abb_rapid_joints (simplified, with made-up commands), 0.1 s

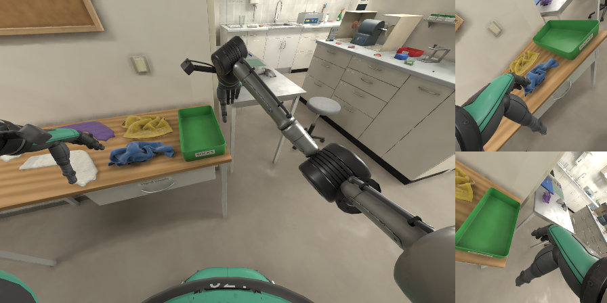R joints 65 3 -42 80 18 -97 41, 596 9 1080, 0 -1 -100, 100 0 0, 96, tips 15 -12 123, 21 106 124, 4 106 125, -13 107 122, -28 104 102. L joints -5 43 34 131 53 -95 8, 381 394 1046, 0 0 -100, -100 0 0, 96, tips 15 12 123, 21 -106 124, 4 -106 125, -13 -107 122, -28 -104 102. Torso joints 316. Base. Head 0 43. Camera 108 0 1372, 69 0 -72, 0 -100 0
T_ROB_R: MoveAbsJ [64.5,2.6,-42.3,80.0,17.6,-96.7,40.8], v10, fine, tool0;
T_ROB_R: g_MoveTo 96.0;
T_ROB_R: Set_thumb [14.9,-12.0,123.1];
T_ROB_R: Set_index [21.1,105.6,124.2];
T_ROB_R: Set_middle [3.9,106.3,125.3];
T_ROB_R: Set_ring [-12.6,106.7,121.6];
T_ROB_R: Set_little [-28.2,104.4,102.2];
T_ROB_L: MoveAbsJ [-5.0,43.2,33.6,130.9,52.9,-95.3,8.3], v10, fine, tool0;
T_ROB_L: g_MoveTo 96.0;
T_ROB_L: Set_thumb [15.0,12.0,123.1];
T_ROB_L: Set_index [21.1,-105.7,124.2];
T_ROB_L: Set_middle [4.0,-106.2,125.3];
T_ROB_L: Set_ring [-12.6,-106.9,121.5];
T_ROB_L: Set_little [-28.2,-104.4,102.2];
Set_torso [315.5];
Set_base [0.0,0.0,0.0];
Set_head [-0.1,43.0];

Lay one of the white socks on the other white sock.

T_ROB_R: MoveAbsJ [64.5,2.6,-42.2,80.0,17.7,-96.7,40.8], v40, fine, tool0;
T_ROB_L: MoveAbsJ [-5.0,43.2,33.5,131.0,52.9,-95.3,8.4], v40, fine, tool0;
Set_base [0.8,4.3,0.1];
